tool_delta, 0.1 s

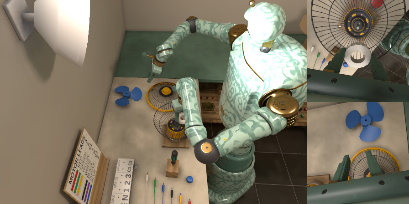R -42 953 1030, -42 91 -1, -2 0 100, 36. L 129 929 716, 0 100 -3, 96 0 28, 54. Base. Camera 1964, -1 75 66, 100 2 0

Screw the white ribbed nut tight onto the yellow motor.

R500500500 L533492513500502499490
